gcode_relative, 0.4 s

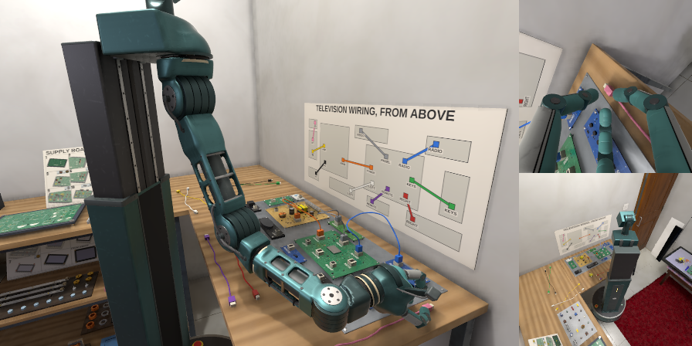R 640 -105 838, 71 44 -56, -47 -30 -83, 25, tips 0 -20 152, 18 10 152, -19 11 152. Base. Camera 409 -652 1294, -19 94 -28, 98 18 -5

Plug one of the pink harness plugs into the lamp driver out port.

G91 G1 X18.6 Y9.9 Z-14.8 A0.2 B0.1 C0.2 S4.2
M100 (thumb) 0.0 9.9 -4.4
M100 (index) -11.6 -6.8 -5.5
M100 (middle) 11.3 -7.1 -5.5
